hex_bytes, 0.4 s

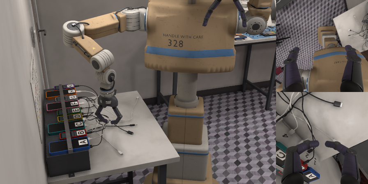R -141 759 1228, 1 100 0, 94 -1 -34, 14, tips 0 -15 130, 0 15 130. L 328 311 1220, 0 100 0, -99 0 15, 126, tips 0 75 146, 0 -74 147. Base. Camera 870, -1 44 90, 100 2 0

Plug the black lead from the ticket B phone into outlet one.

9938BC8977FF7D51D8E3C800800800800800800800800800800800800000800800800800800800800800800
